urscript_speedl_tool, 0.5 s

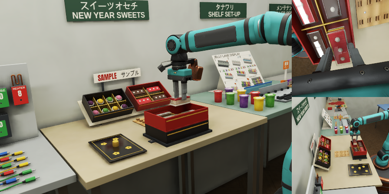R 135 254 1125, 0 100 0, -55 0 84, 39. Camera 1246, -1 22 98, 100 7 0

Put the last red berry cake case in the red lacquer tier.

speedl(in_tool([0.000, -0.001, 0.067, 0.00, 0.00, 0.00]), a=5)
rq_move(173)
